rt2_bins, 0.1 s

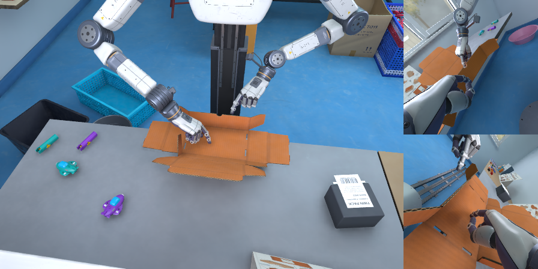R 378 -94 772, 18 3 -98, 0 100 3, 0, tips 32 78 95, 29 110 121, 5 40 64, -10 38 59, -22 38 54. L 189 90 797, 16 -12 -98, -79 58 -20, 0, tips 33 -78 95, 29 -109 122, 5 -40 64, -10 -38 58, -22 -38 54. Base. Camera 1093 57 1608, -67 -11 -74, -14 99 -1

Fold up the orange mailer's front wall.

0 128 128 128 128 128 128 255 128 128 128 128 128 128 128 128 128 128 128 128 128 128 128 123 141 127 129 131 131 255 128 128 128 128 128 128 128 128 128 128 128 128 128 128 128 128 128 128
